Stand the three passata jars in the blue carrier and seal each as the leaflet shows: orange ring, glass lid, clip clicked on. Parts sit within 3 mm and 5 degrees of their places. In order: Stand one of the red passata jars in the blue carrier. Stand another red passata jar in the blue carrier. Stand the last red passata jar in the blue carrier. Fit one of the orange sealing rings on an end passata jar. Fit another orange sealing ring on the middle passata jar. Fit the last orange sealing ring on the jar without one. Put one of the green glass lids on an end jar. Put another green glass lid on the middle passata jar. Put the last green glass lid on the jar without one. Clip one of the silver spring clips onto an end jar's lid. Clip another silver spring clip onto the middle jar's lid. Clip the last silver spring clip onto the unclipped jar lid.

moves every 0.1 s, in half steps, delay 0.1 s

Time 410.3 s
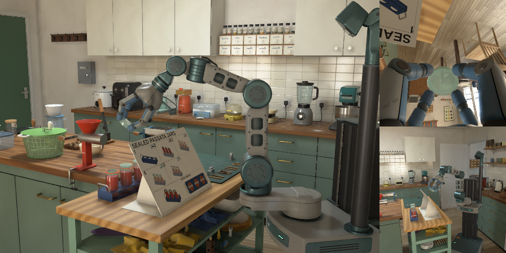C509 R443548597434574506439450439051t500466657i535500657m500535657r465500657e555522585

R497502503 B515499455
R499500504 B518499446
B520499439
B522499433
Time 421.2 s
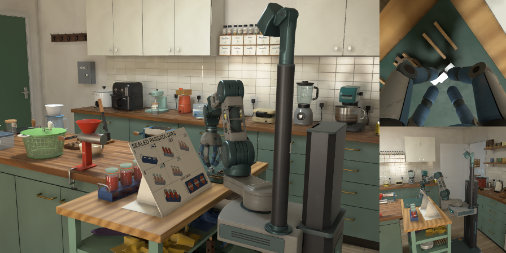C509 R525623726500600500410500545030t500476657i524500657m500525657r476500657e541527662

R500518500t500503499i495500499m500496499r505500499
R500510500t500504499i494500498m500494498r506500498
hold
Rt500503499i495500498m500495498r505500498
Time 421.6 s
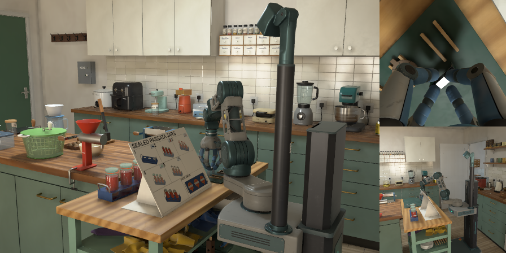C509 R525626726500600500410500545022t500479656i519500656m500520656r481500656e541528664

Rt500502501i504500502m500500502r496500502
Rm500501503
Rt500502502m500501503
Rt500503501m500498501
Rt500504500m500496500
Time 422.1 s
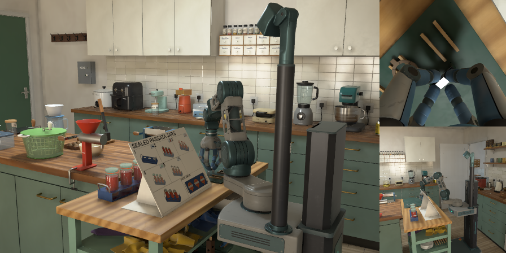C509 R525626726500600500410500545018t500482657i520500657m500519657r479500657e541528664

Rt500506500m500495500
Rt500501500m500495500
Rm500495500
Rt500504498i498500499m500497498r502500499
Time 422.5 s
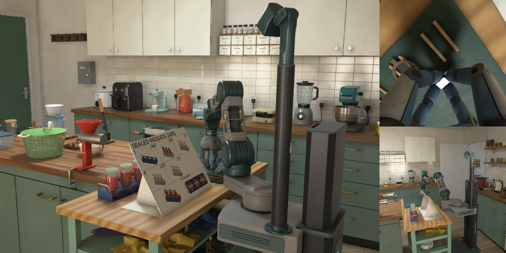C509 R526626726500600500410500545011t500485659i521500657m500515658r479500657e541528664

Rt500508496i493500497m500493495r507500497
hold
Ri495500498
Ri497500499m500492496r503500499
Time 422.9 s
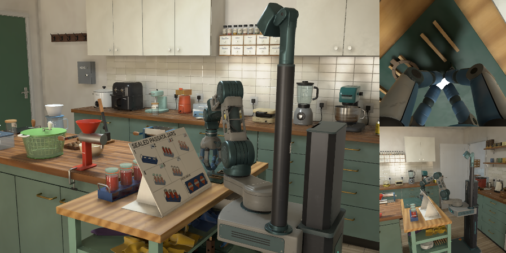C509 R525626726500600500410500545009t500486657i519500656m500515657r482500656e541528664

hold
hold
R500480500
R500458500
R500428500
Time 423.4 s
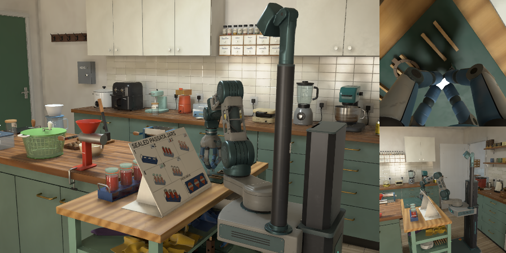C509 R525623727500600500410500545009t500486657i519500656m500515657r482500656e541527664

R500404500
R498384500
R492374498502502502500
R471380494505502503500
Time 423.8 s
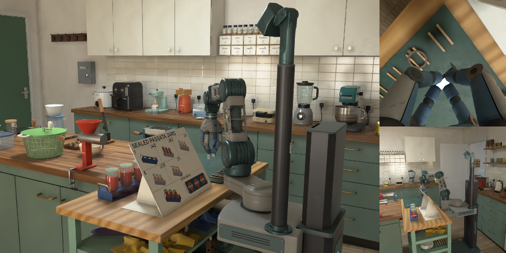C509 R525602726500600501411499545009t500486657i519500656m500515657r482500656e542525658

R447390489509500506500
R422404483512500509500
R410416479514502511500
R402428473516502512500
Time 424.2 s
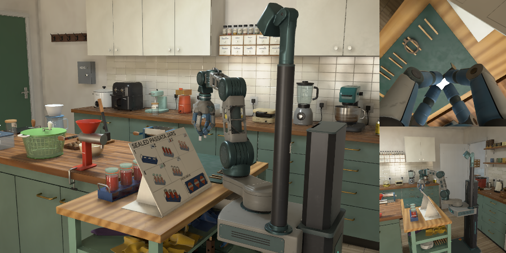C509 R515581725496600508411493545009t500486657i519500656m500515657r482500656e542524652

R396438468516502514500
R388446460514502513500
R391452454512502513500
R391460446510504512500
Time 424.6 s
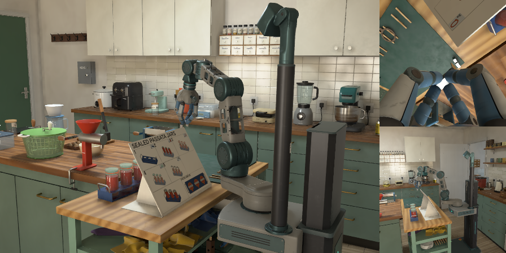C509 R490565717487597520413479545009t500486657i519500656m500515657r482500656e537523648

R391466436506504511500
R395476428502502511500
R400488423498502508500
R404500414497504505500
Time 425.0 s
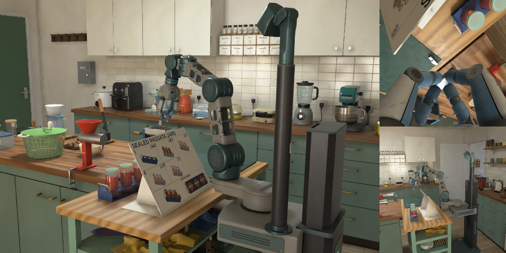C509 R467559704480595523416471547009t500486657i519500656m500515657r482500656e526524640

R408512405494502501500
R417524402490502498500
R426534406489504496500
R433544404488504491500
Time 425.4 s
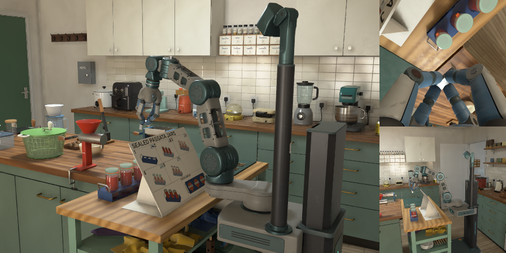C509 R447563684480596518418474550009t500486657i519500656m500515657r482500656e513525629

R437552401488502487500
R442560406489502485500
R445566411487502485500
R444572418486502487500
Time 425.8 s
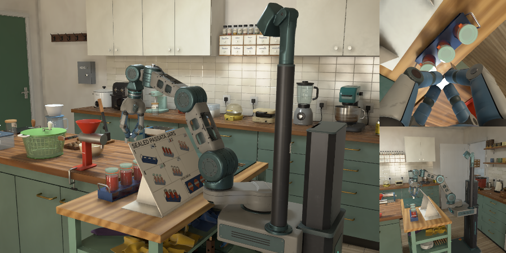C509 R434575663490599509417486554009t500486657i519500656m500515657r482500656e499531619

R444576429488500487500
R447570444490500490500
R451560461493500492500
R463544482
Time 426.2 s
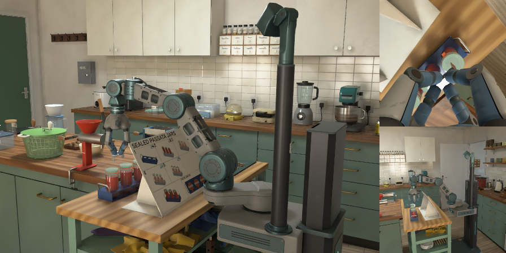C509 R422590649499600501417498555009t500486657i519500656m500515657r482500656e488537617

R473530490
R485516495500500500500
Ri497501499m500491496r502501499
hold
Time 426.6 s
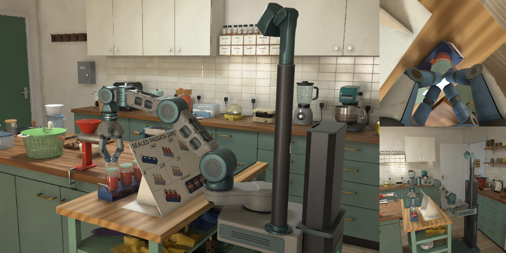C509 R417595647500600500417500555009t500486657i519500656m500515657r482500656e483541618

hold
hold
hold
R500504500
R500508502
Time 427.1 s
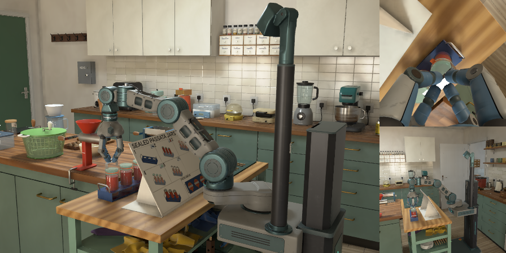C509 R417595647500600500417500555009t500486657i519500656m500515657r482500656e483541618

R500514502e507488506
R502520502t500505498i497501499r502501500e510480508
R503520505500502500500i497501499r502501500e509488508
R500518500i497501499r503501499e503494505
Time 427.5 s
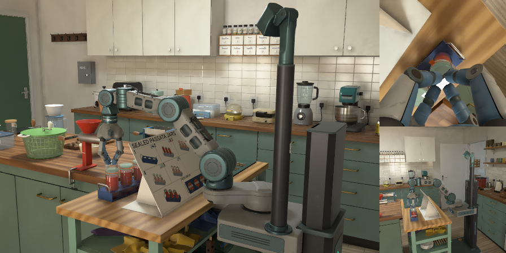C509 R417599647500600500417500555009t500486657i519500656m500515657r481500656e484539618

R498512500i497501499r503501499e502496500
R500508500i497501499r503501499e502498498
R500504500i497501499r503501499e502500500
Ri497501499r503501499e502500500
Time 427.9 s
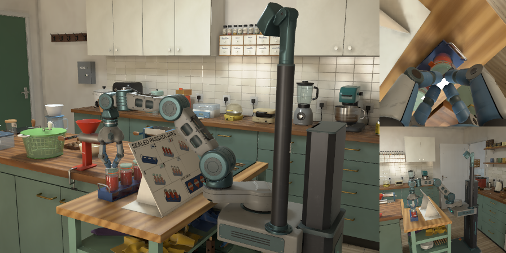C509 R417602647500600500417500556009t500486658i519500656m500514657r481500656e484539619

Ri497501498r503501498
Ri497501498r503501498
Ri497501498r503501498
R500506500i497501499r502501499
R502514500i497501499r502501499
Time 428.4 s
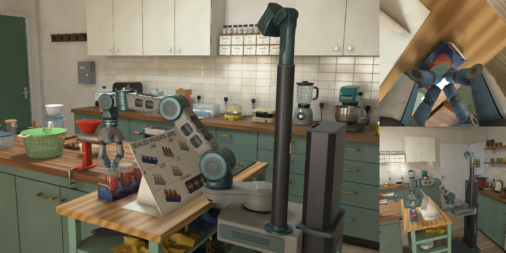C509 R417602647500600500417500556009t500486658i519500656m500514657r482500656e484539619

R500516500i497501499m500491495r502501499
R500520500i497501499r502501499
R500522500i497501499r502501499
R500522500t500506497i496500499m500493497r504500499
